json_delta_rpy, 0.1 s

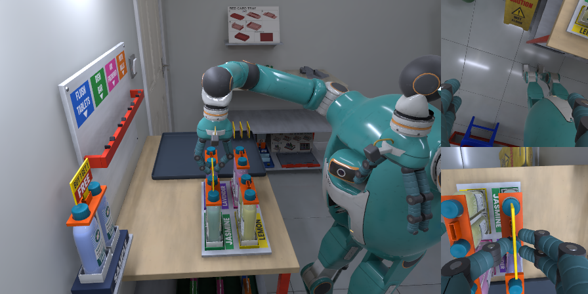R 526 -64 246, 6 -1 -100, 97 -24 6, 8, tips 0 -13 145, 12 12 146, -12 12 146. L 270 255 316, 0 0 -100, 0 -100 0, 126, tips 0 75 145, 12 -74 147, -12 -74 147. Base. Camera 714 594 676, -27 -84 -47, -95 30 0

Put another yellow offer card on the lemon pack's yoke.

{"right": {"position": {"x": -0.1, "y": 0.0, "z": 1.8}, "grip": 0.11, "thumb": {"thumb_x": 0.0, "thumb_y": -1.4, "thumb_z": 0.0}, "index": {"index_x": 0.0, "index_y": 2.0, "index_z": 0.0}, "middle": {"middle_x": 0.0, "middle_y": 2.0, "middle_z": 0.0}}}
